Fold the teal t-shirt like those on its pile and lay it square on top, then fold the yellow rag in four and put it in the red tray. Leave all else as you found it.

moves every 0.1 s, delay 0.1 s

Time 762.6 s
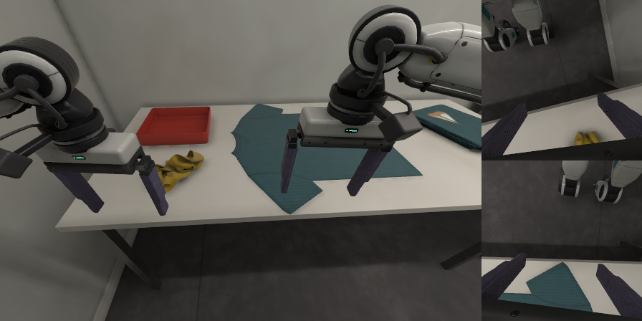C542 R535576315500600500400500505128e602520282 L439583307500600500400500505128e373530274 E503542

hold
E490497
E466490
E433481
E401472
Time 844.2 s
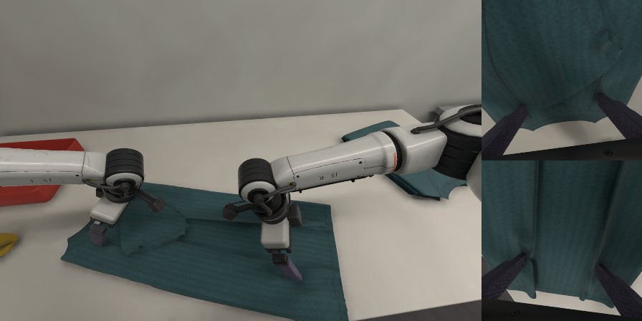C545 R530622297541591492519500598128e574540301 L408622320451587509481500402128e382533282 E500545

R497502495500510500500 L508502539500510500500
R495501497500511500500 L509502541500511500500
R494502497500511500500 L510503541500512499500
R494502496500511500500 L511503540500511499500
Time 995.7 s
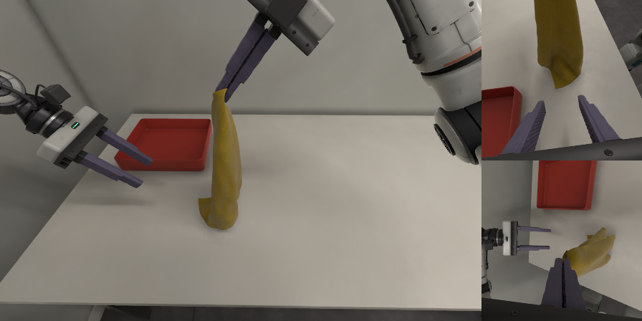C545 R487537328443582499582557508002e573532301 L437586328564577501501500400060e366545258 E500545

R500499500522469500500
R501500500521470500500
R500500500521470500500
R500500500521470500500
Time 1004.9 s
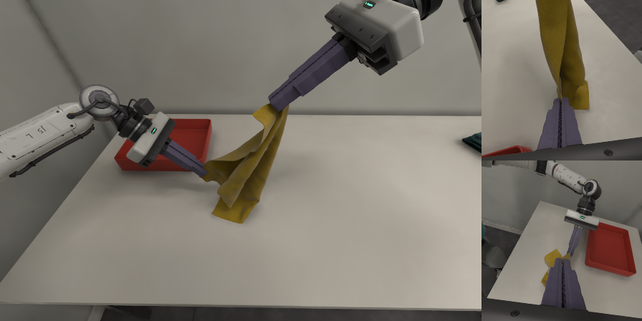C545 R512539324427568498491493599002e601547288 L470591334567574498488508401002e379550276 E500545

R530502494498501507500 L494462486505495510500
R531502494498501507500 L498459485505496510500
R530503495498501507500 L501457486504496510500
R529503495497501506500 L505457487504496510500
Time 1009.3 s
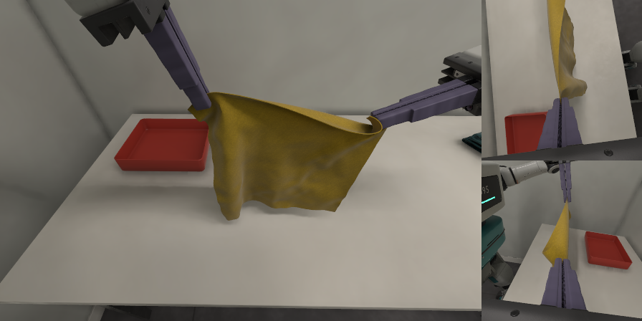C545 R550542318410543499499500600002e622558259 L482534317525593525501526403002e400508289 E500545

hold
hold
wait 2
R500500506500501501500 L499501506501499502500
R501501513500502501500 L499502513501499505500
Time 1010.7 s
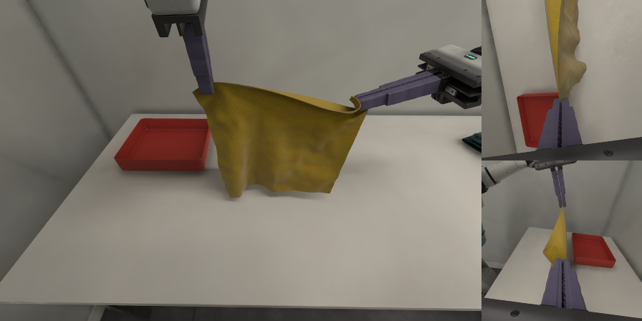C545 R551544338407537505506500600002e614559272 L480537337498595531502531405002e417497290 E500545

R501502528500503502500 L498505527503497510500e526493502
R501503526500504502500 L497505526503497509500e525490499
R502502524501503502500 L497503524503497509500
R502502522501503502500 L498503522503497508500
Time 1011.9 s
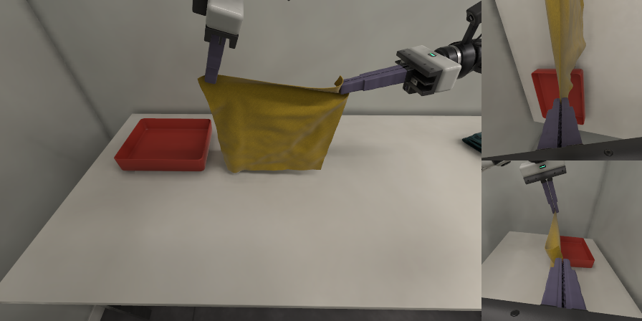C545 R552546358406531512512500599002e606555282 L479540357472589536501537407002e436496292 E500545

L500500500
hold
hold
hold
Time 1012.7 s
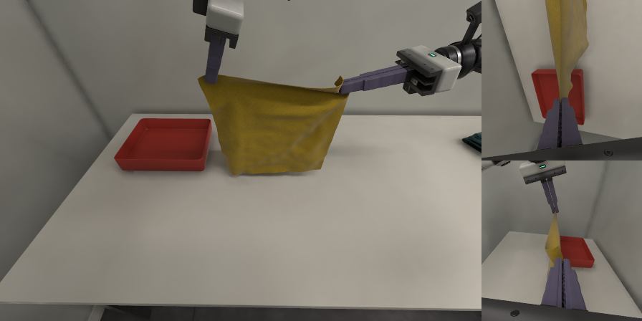C545 R552546358406531512513500599002e606555282 L479540357472589536501537407002e436496292 E500545

hold
hold
hold
hold
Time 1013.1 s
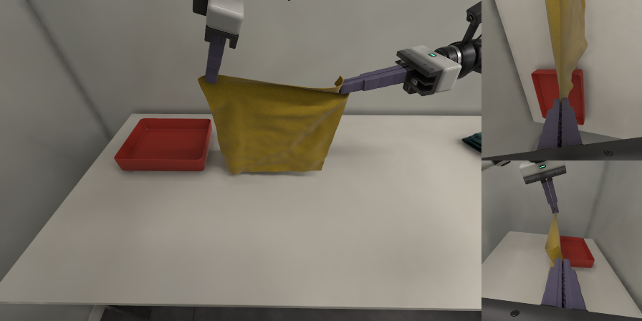C545 R552546358406531512513500599002e606555282 L479540357472589536501537407002e436496292 E500545

hold
hold
hold
hold
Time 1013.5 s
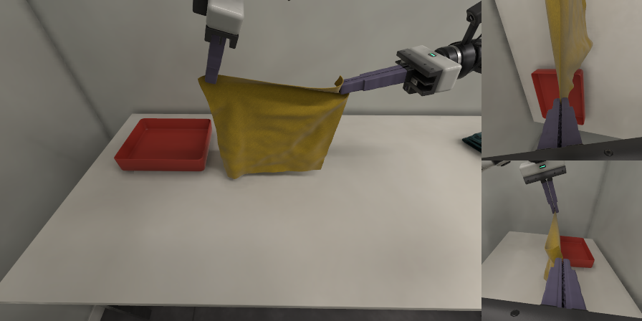C545 R552546358406531512513500599002e606555282 L479540357472589536501537407002e436496292 E500545

hold
hold
hold
hold
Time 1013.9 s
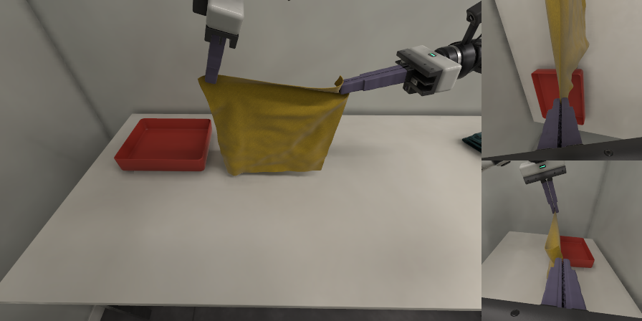C545 R552546358406531512513500599002e606555282 L479540357472589536501537407002e436496292 E500545

hold
hold
hold
hold
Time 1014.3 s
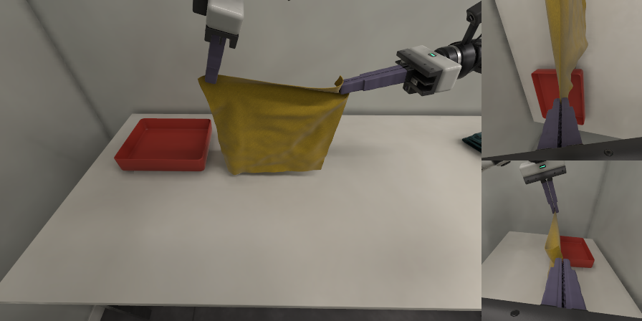C545 R552546358406531512513500599002e606555282 L479540357472589536501537407002e436496292 E500545

hold
hold
hold
hold
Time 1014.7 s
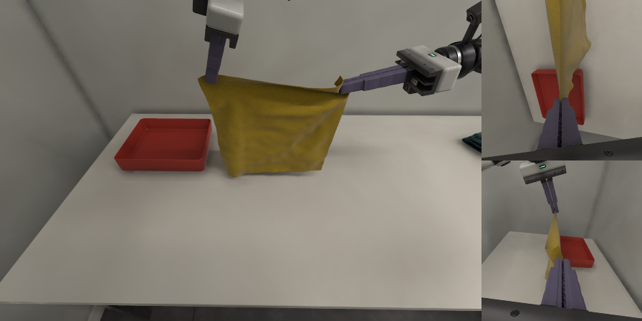C545 R552546358406531512513500599002e606555282 L479540357472589536501537407002e436496292 E500545

R501504493501500499500 L500502492
R501508486 L500505484499500500500
R501512482501499499500 L500507479498500500500
R500514480502499498500 L499509478e491494497
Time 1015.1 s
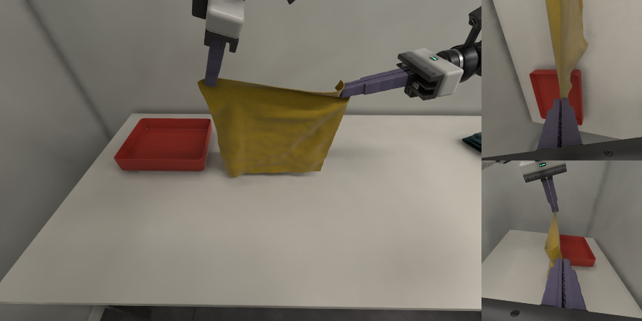C545 R552548354406532512512499599002e609559277 L479542352473590535501537407002e432495292 E500545

R500517479503499498500 L500513478497500500500e492491494
R501519478503499498500 L500516477497500500500e493495497
R502522478502498498500 L500521476497499500500e492502501
R501525477502498498500 L499525475496499500500e491505502
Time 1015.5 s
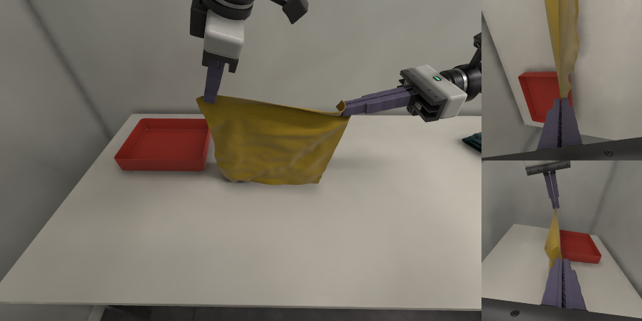C545 R552556345407534512511494599002e614565267 L479548342473591532500534406002e428493291 E500545

R500527476503498497500 L499527474496500500500
R501528474503498497500 L500528473496500500500
R501528472503498497500 L500528472496500500500
R501528471504498497500 L500527471496500500500
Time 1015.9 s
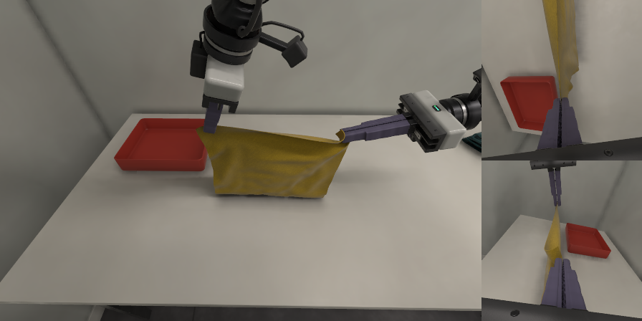C545 R552568334408537512508490599002e620569254 L479560331473592527501529404002e425496292 E500545

R501528471504498497500 L499527470496500500500
R501528470503498498500 L499527469496500500500
R501527470503498498500 L500526469496500501500
R501526470503498497500 L500525469496499501500
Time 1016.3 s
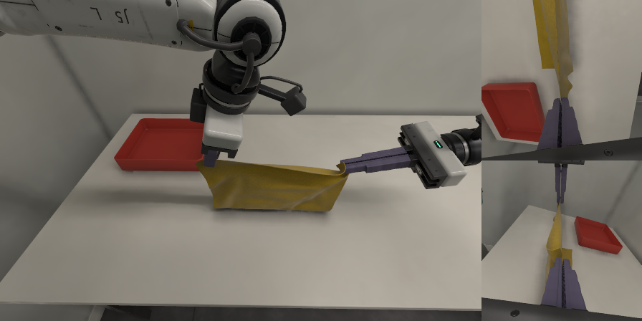C545 R552580321409540512506484599002e624570239 L479572317473594523500524403002e423500293 E500545

R501525470503498497500 L500525469496499500500
R501524470503498497500 L500524469496500500500
R501523471503498497500 L500521470496500500500
R501521473503498497500 L500520471496500500500e504505503
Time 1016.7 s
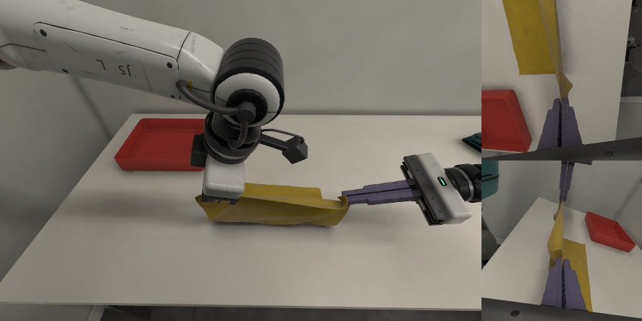C545 R552590308411543512503479598002e625570225 L479583304472594518501519402002e425503295 E500545

R501519474502498497500 L499519473496500500500e505505503
R501518475502498498500e492509475 L499517475497500500500e506505503
R501516477502498498500 L500515477497500500500
R501514479502499498500 L500514478497500500500
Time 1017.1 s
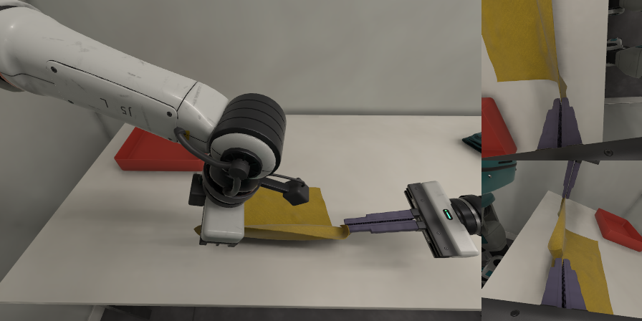C545 R553599296412545512500475597002e622574213 L479591292473595514501514401002e427506297 E500545

R500512481501499498500 L500512481497500500500
R500510484501499498500 L500510484
R501506491 L499505490
hold
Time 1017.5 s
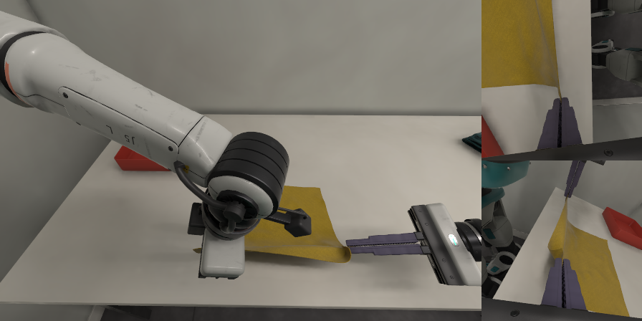C545 R553604289413547512498473596002e620575206 L479596285473596511500511401002e429508298 E500545

L500500500
hold
hold
hold
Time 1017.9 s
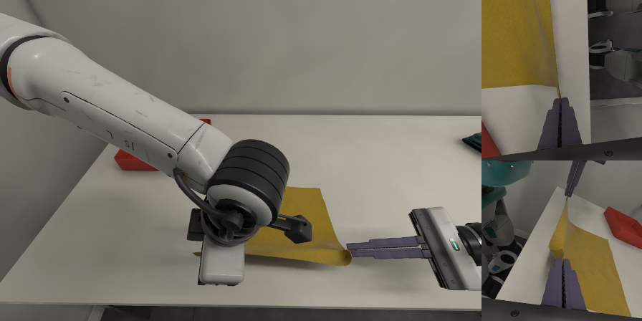C545 R553604289413547511498473596002e620575206 L479596284473596511501511401002e429508298 E500545

R501497504495503499500 L500497506499500500500
R501494508490505499500 L501494512498500500500
R502493511488506499500 L501493515497500501500
R503493513488507499500 L502493517497500501500
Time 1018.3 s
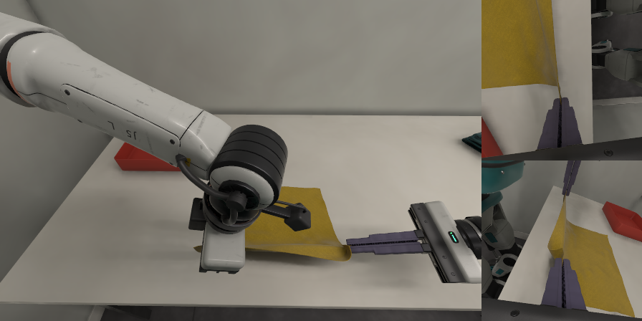C545 R553602292414550511504485599002e623572210 L480594288472596508500508400002e428508298 E500545

R503494514488507498500 L503494518497500500500
R502496515488507498500 L502495520498500500500
R502497518489507499500 L502498524498500500500
R503499519489507499500 L503500526497500500500
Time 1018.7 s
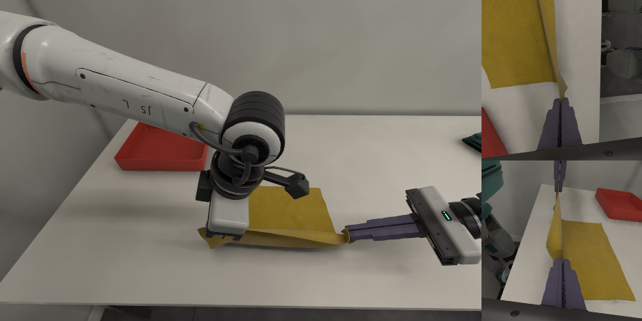C545 R554600298416554510514503599002e627565218 L481592298473596504501504400002e426509298 E500545

R503500520488506499500 L503501527496500500500
R503501521488506499500 L503502527497500500500
R503502522489507498500 L503505527497500500500
R503505522489507498500 L503507527497500500500
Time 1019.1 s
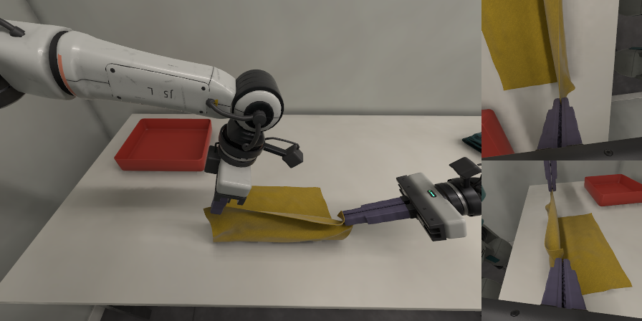C545 R555600307418557508523520595002e629561229 L482593309473596498501498400002e428513299 E500545

R503508521488507499500 L503511527496500500500
R503511521488507499500 L502516526496500500500
R502513520488507499500 L502519525497500500500
R502513519489507498500 L502520524497500500500
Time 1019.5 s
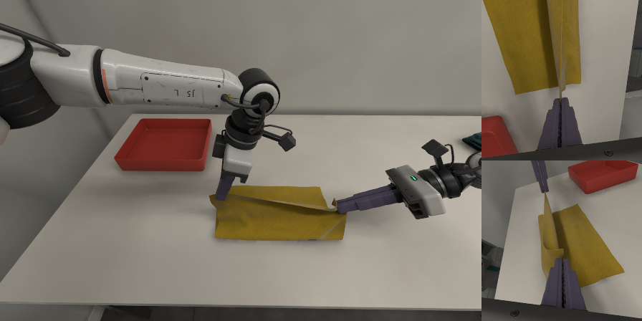C545 R556605317420559505533537587002e625567240 L483599321472596492501492400002e432520301 E500545

R502513519489507498500 L502519523497501500500
R501512519488507498500 L502518522497501500500
R501512517488507498500 L502517521497500500500
R501511516489507498500 L501517520497500500500
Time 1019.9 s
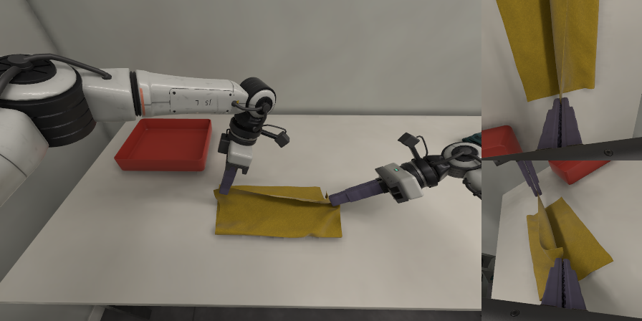C545 R557610325422562502542551575002e621571249 L484607331472595486501486401002e439528302 E500545

R502511515489507499500 L501516518498500499500
R501510514488506499500 L501515516498500499500
R500510512488506498500 L501514515498500500500
R500509511489507498500 L501513514498500501500
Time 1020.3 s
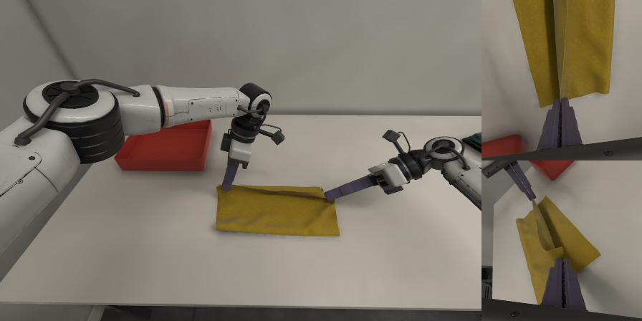C545 R557615331423563498550562560002e616573257 L484614338473595482501482402002e447534302 E500545

R501508510489507498500 L501512512498500500500
R501507509489506499500 L501510510
R500504505493504499500 L500506506500501500500
hold
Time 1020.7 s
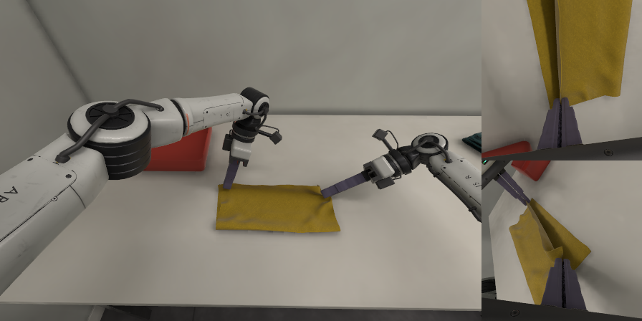C545 R557618334424564495555570546002e613573262 L484618342473594480501479402002e454539300 E500545

L500499500500500500500
hold
L500500500
hold
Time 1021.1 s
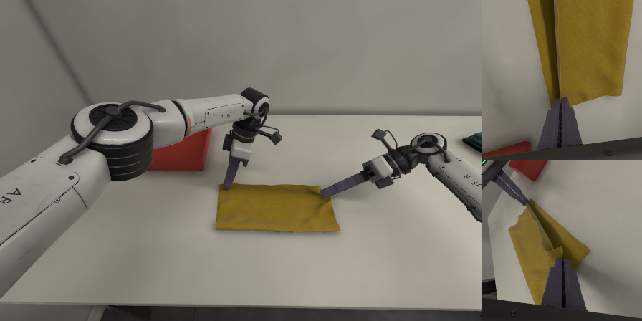C545 R557618334424565495556569546002e613573262 L484618342473594480501480402002e454539301 E500545

hold
R500500501499507500500 L500501500
R501501502498514500500 L500501501500500499500
R501501502498516500500 L500501501501500498500
R500501502497516500500 L499502502501499498500
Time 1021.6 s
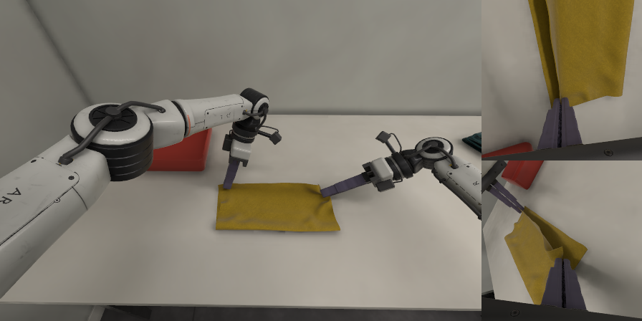C545 R557618335424565506563570535002e616573256 L484619342474595481500480402002e453539301 E500545

R500501501497517500500 L498503503501499498500
R501502501498517500500 L499503502501500498500
R501501501498516500500 L500502502501500498500
R501501501497516499500 L499502502501499498500
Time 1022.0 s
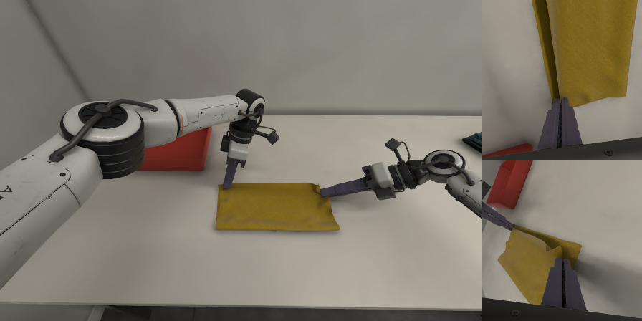C545 R557619335428566523569571515002e621571247 L484620344477596482501482402002e450539301 E500545

R502501502497516499500 L499503501
R502501502498515500500 L500502501501500498500
R501500501499509500500
R500500500
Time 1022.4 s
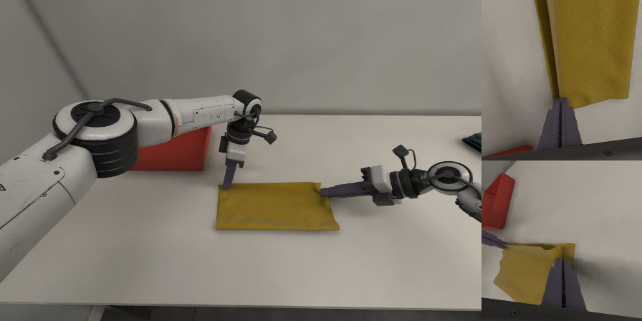C545 R558619336434567534571570498002e625567242 L484620344479596483501483401002e447539302 E500545

hold
hold
hold
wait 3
R500500500500500501511 L500500500500500500514
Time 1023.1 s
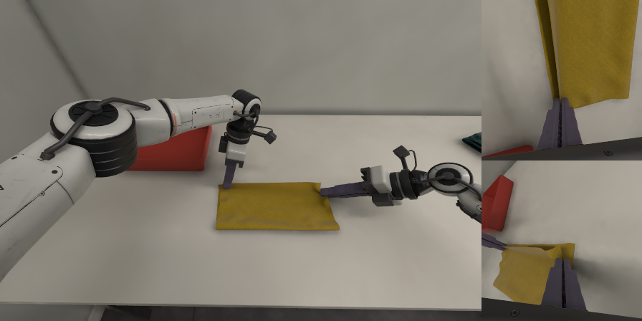C545 R558619336434567534571570498002e625567241 L484621344480596483501483401002e447539302 E500545

hold
hold
hold
hold
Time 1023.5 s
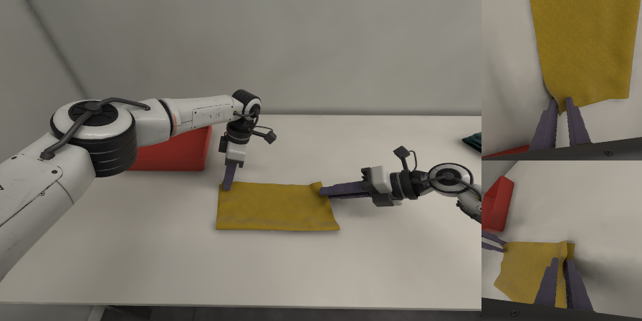C545 R558619336434567534571571498013e625568241 L484621344480596483501483401016e447539302 E500545

hold
R501500499 L500499500
R506498497 L500496501
R512495495 L500492502500500500503
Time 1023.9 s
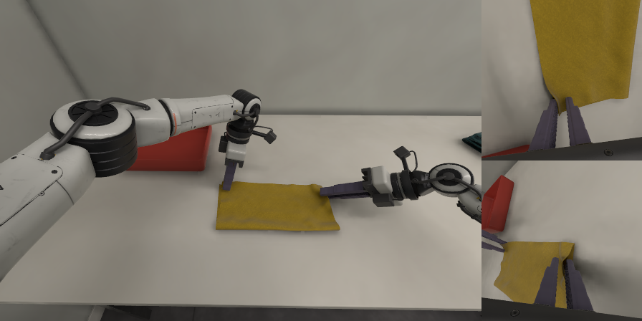C545 R559619335434567534571571498013e625567241 L484620344480596483501483401016e447539302 E500545

R515492493 L500487503
R514490493499500499509 L500484503500501500509
R508486497496499496500 L502482500501504498500
R503482502493497492518 L504480496503508495508
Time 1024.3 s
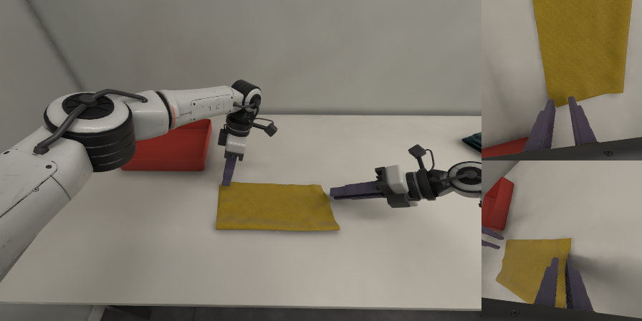C545 R564614333435569532572569497013e628562239 L484613345480597484498484401025e446535302 E500545

R501477505492497490500 L506478493503510493500
R500475506492497490513 L507478491503511493507
R501480505491497490500 L507482491503511493500
R501486504492498491500 L505487494503510494500e482488499
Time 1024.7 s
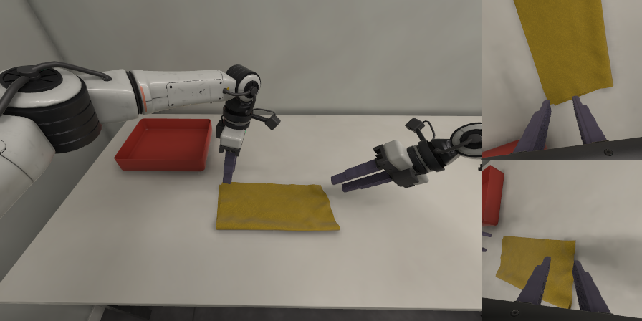C545 R565604335446581520582557493041e624561251 L487604341488599493480491402040e435527303 E500545

R500492502495499494500 L503493497502506496500e490491499
L501498499
hold
hold
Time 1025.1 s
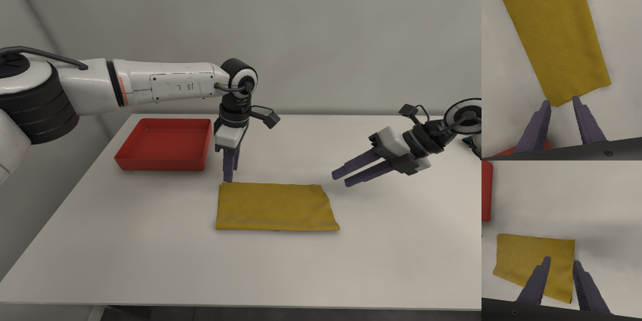C545 R565602336450585516585552491041e623561256 L488602341492600495475493403040e432525302 E500545

hold
B508500500
B519500500
B524500500
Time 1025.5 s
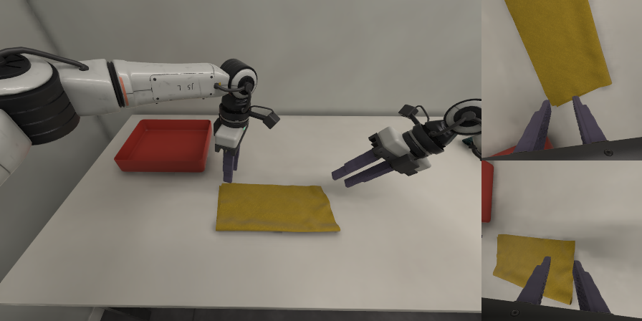C545 R565602336450585516585552491041e623561256 L488602341492600496475494403040e432525303 E500545

B518500500
hold
hold
hold
